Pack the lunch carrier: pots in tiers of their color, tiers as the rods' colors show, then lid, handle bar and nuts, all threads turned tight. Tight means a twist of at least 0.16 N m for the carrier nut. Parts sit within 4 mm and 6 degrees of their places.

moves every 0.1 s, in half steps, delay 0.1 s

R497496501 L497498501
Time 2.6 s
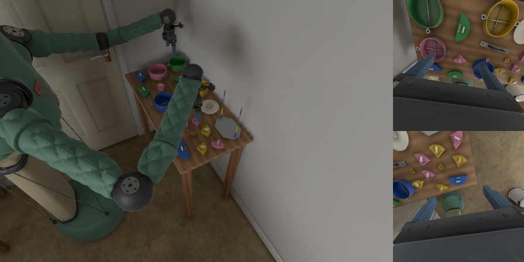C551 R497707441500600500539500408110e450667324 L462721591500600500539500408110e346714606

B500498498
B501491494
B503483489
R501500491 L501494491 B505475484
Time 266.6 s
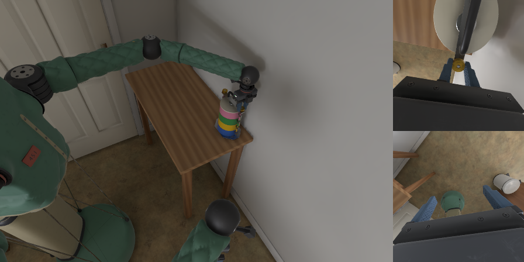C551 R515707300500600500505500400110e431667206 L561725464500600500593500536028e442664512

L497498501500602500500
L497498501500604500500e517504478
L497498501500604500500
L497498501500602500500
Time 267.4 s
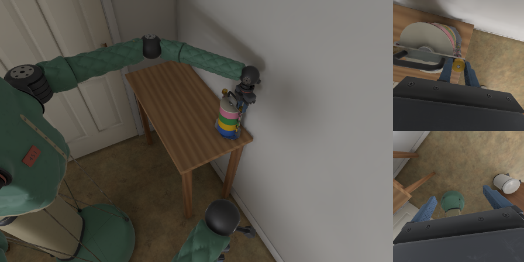C551 R515707300500600500505500400110e431667206 L561725464500600500537500407028e442663512

L497498501502604501500
L497498501502602501500e518502476
L498498499500602500500
L497498501500602500500
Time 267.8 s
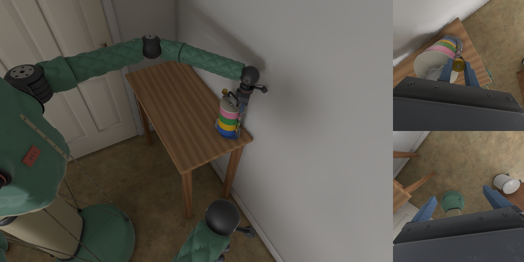C551 R515707300500600500505500400110e431667206 L561725464500600500461500408028e442663512

L497498501501604498500e516506479
L497498501501602498500
L497498501500602500500e517502478
L497498501501604498500
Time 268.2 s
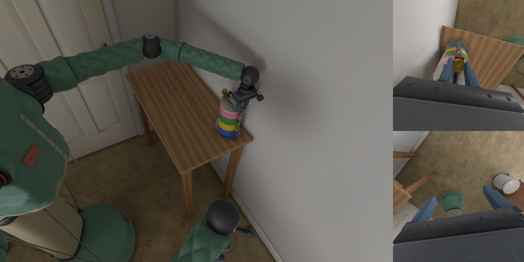C551 R515707300500600500505500400110e431667206 L561725464500600500408500462028e442663512

L498498499501602498500
L497498501500602500500e517504478
L497498501500602500500
L497498501501602498500
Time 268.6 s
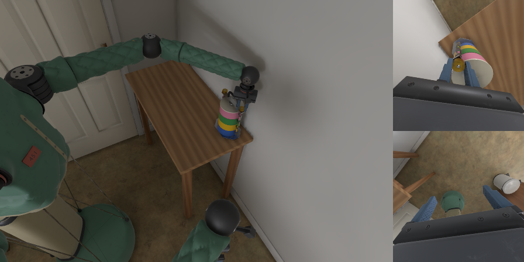C551 R515707300500600500505500400110e431667206 L561725464500600500408500539028e442662512

L497498501500604500500e517504478
L497498501500602500500
L497498501501602498500
L497498501500602500500e517506478
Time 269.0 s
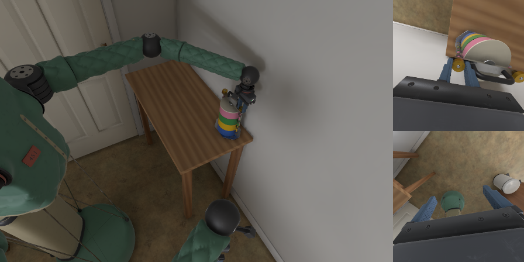C551 R515707300500600500505500400110e431667206 L561725464500600500461500592028e442661512

L497498501500596500510
L497498501501560498500
L497498501500520500500
hold
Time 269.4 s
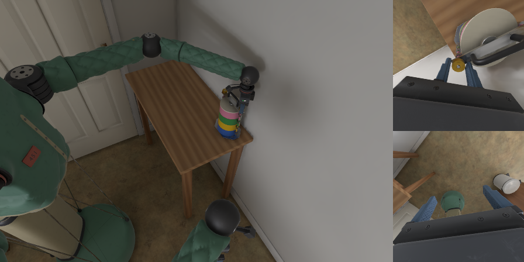C551 R515707300500600500505500400110e431667206 L561726464500600500524499597037e442662512

hold
hold
L497476501500484500500
L497460501500464500500
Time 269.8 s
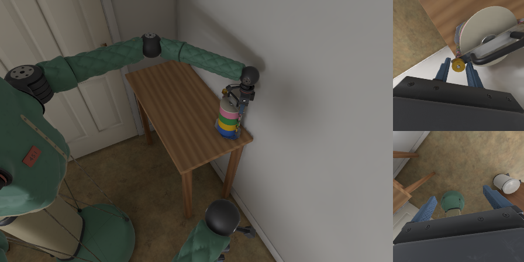C551 R515707300500600500505500400110e431667205 L561725464500600500524500597038e442662512

L497470501501436498500
L497488501501410498500e514502480
L497498501498398499500e520504477
L497496501498396499500
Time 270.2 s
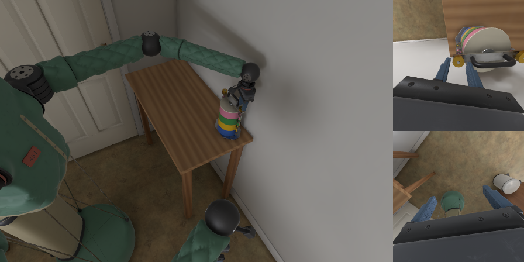C551 R515707299500600500505500400110e431667205 L561720464501600501470500596038e442660512

L497498501500400500500
L497498501500400500500e518508476
L497496501498398499500
L497496501498396499500e514506480
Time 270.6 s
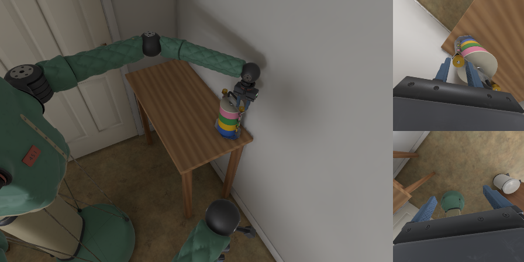C551 R515707300500600500505500400110e431667205 L561721464500600501412500548038e442660512

L497498501500400500500
L497496501500398500500
L497498501500398500500e515508478
L497498501500396500500
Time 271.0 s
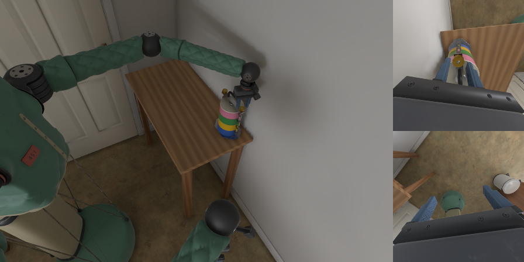C551 R515707299500600500505500400110e431667205 L561721464501600500404501472038e442660512

L497496501500400500500e515506478
L497496501498398499500
L497496501498398499500e514508480
L497496501500400500500
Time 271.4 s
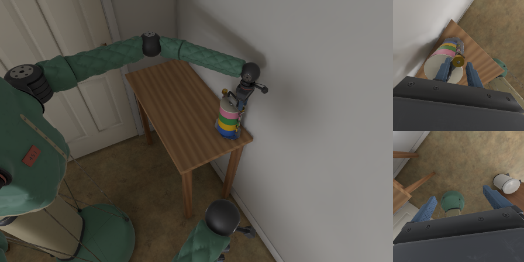C551 R515707300500600500505500400110e431667205 L561720464501600500451501413038e442660512

L497498501500400500500
L497500501498400499500e516506479
L497498501498398499500
L497494501500400500500
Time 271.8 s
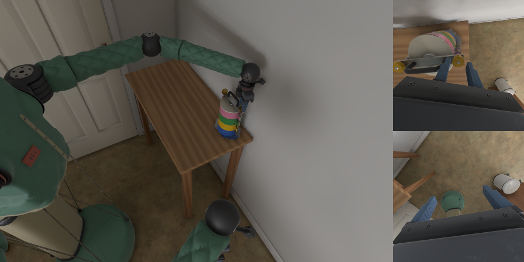C551 R515707300500600500505500400110e431667205 L561721464501600500525500403038e442660512

L497494501500398500500
L497500501500400500500e518506476
L497518501498424499500
L497530501498452499500
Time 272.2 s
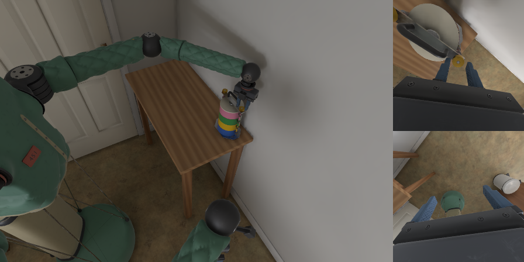C551 R515707300500600500505500400110e431667205 L561721464500600501584500445038e442661512

L496524502500478500500
L497506501500494500500
hold
L497496501500500500484
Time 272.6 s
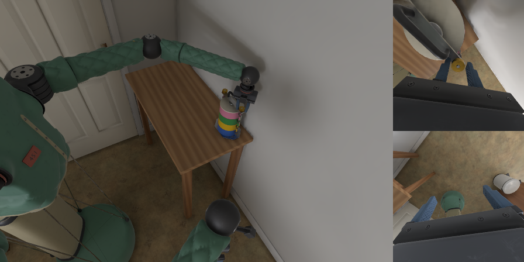C551 R515707300500600500505500400110e431667205 L561726464500600500591500459038e442663512

hold
hold
L497496501
hold
hold
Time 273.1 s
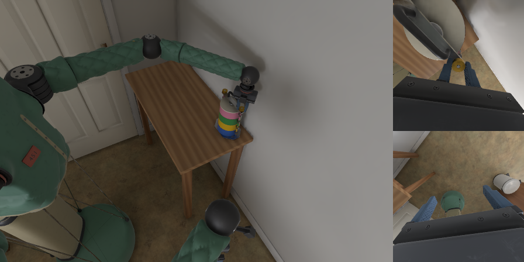C551 R515707300500600500505500400110e431667206 L561726464500600500591500459029e442663512

L497496501500500500504
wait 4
L497496501500546500500
L497496501500592500500e515506478
L497496501500606500500
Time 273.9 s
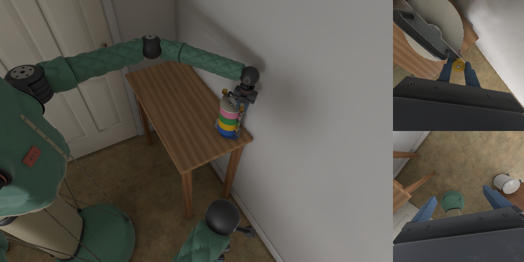C551 R515707300500600500505500400110e431667205 L561726464500600500584500446029e442663512

L497496501500608500500e515504478
L497496501500610500500
L497496501500610500500e517502478
L497496501501610498500
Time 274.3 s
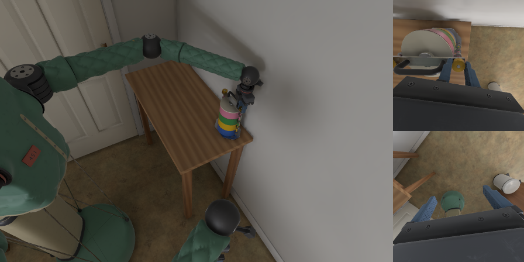C551 R515707300500600500505500400110e431667205 L561726464500600500519500402029e442663512

L497496501501608498500
L497496501500608500500e515506478
L497496501502608501500
L497496501503610499500e518506476
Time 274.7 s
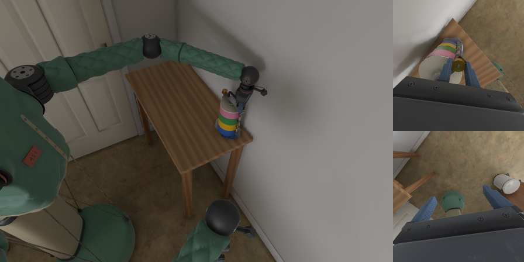C551 R515707300500600500505500400110e431667205 L561726464500600500441500419029e442663512

L497496501500608500500
L497496501500610500500e517502478
L497496501500610500500
L497496501500610500500
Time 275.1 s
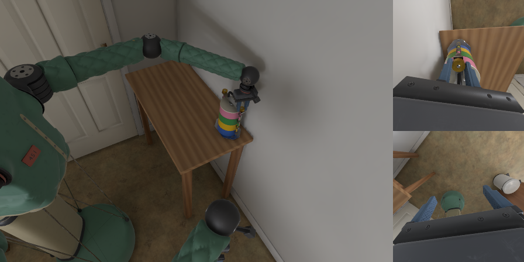C551 R515707300500600500505500400110e431667205 L561726464500600500401500489029e442662512

L497496501500608500500e515508478
L497496501500610500500
L497496501500604500500e515504478
L496496500500466500500
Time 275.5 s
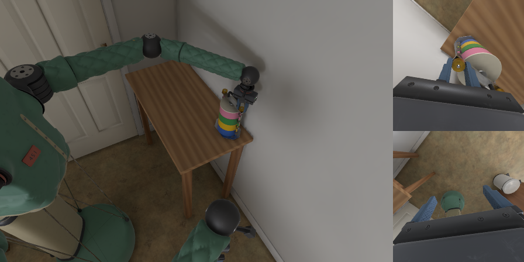C551 R515707300500600500505500400110e431667205 L561726464500600500425500567030e442662512

hold
hold
hold
hold
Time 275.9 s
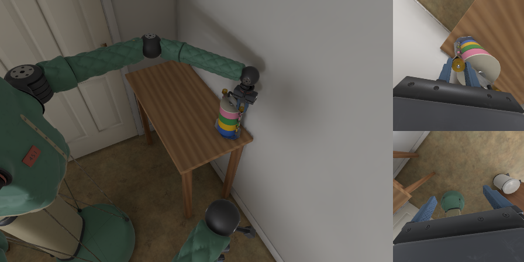C551 R515707299500600500505500400110e431667205 L561726464500600500416500555029e442662512

L497498501500514500500
L496498502500528500500
L496498502500534500500
L497498501500536500500
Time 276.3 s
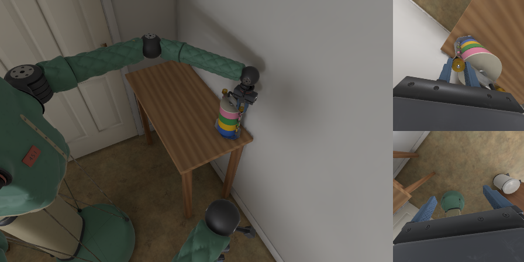C551 R515707299500600500505500400110e431667205 L561726464500600500422500562029e442663512

L497498501500536500500e515502478
L497498501500534500500
L496496502500522500500
hold
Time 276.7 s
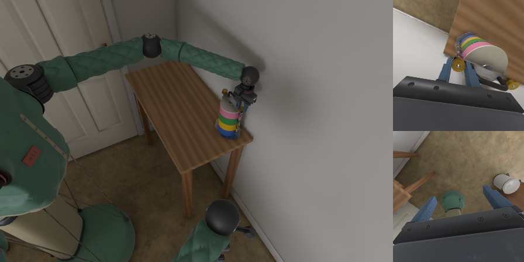C551 R515707300500600500505500400110e431667205 L561726464500600500440500580030e442662512

hold
hold
hold
L497496501500510500490
L497496501500522500500
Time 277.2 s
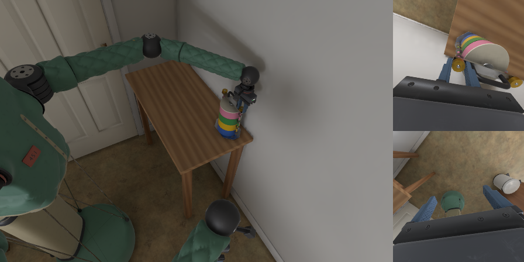C551 R515707299500600500505500400110e431667205 L561726464500600500443500582029e442662512

L497498501500526500500
L497498501500524500500
L496498502500516500500
hold
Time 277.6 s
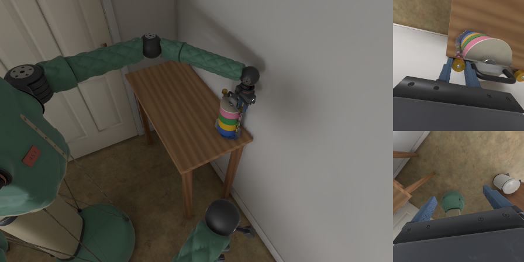C551 R515707300500600500505500400110e431667205 L561726464500600500457500590029e442662512

hold
hold
hold
L497498501500516500500
L497498501500534500500
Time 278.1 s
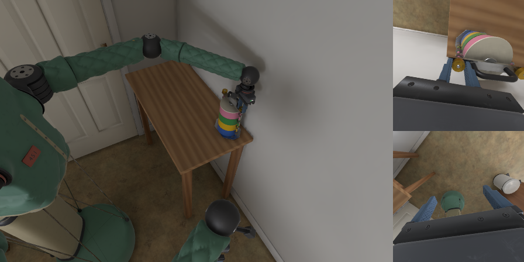C551 R515707299500600500505500400110e431667205 L561726464500600500459500591029e442662512

L497498501500540500500e515502478
L497496501500538500500
L496496502500526500500
hold
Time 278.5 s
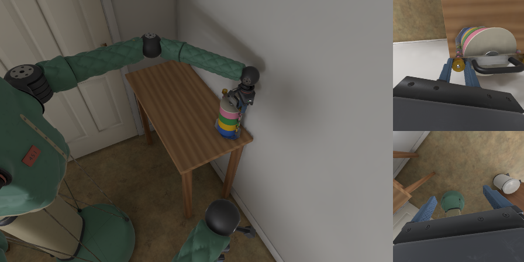C551 R515707300500600500505500400110e431667205 L561726464500600500484500599028e442662512

hold
L497496501500504500510
L497496501500504500505
hold
hold
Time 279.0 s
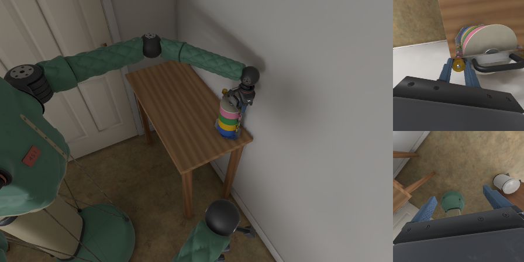C551 R515707300500600500505500400110e431667205 L561726464500600500488500599031e442662512

L496496502
L496486502
L497468501501500498500
L496442500
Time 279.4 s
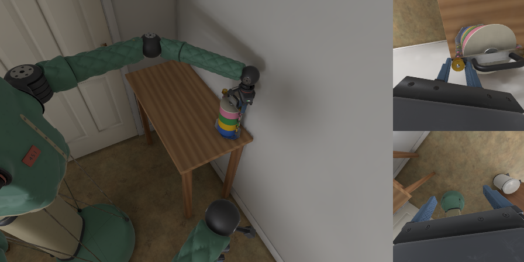C551 R515707300500600500505500400110e431667205 L561725464500600500489500599033e442661512

L492418498500500500540
Re514504512 L477408496498500499540e505466496
L453412494500500500540
L424432491500500500524
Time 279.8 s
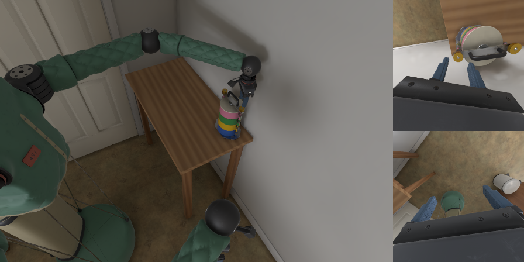C551 R515707300500600500505500400110e431667205 L559709464501600500489500599056e440655514

L406454487
L409474489e466498536
L425482489e478496522
L448488491
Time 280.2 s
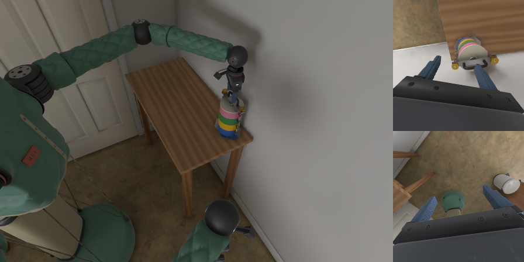C551 R515706299500600500505500400110e431667205 L542698461501600501489500599080e430651525

L469494494
L486494496
hold
hold
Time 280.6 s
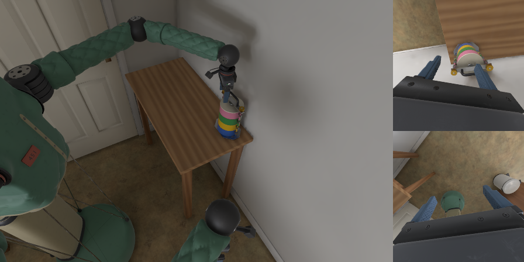C551 R515707300500600500505500400110e431667206 L534697460501600500489500599080e426650529

hold
hold
hold
hold
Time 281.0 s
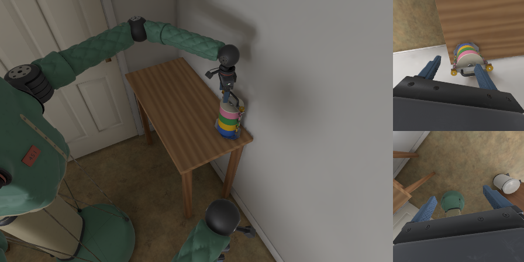C551 R515707300500600500505500400110e431667206 L534697460500600500489500599080e426650529

hold
hold
hold
hold
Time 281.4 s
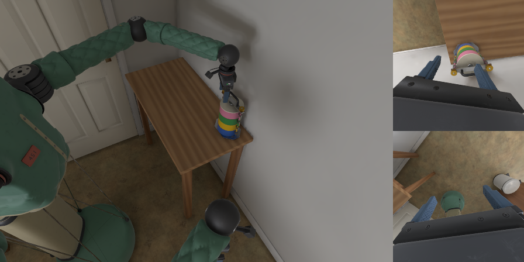C551 R515707300500600500505500400110e431667206 L534697460500600500489500599080e426650529

done
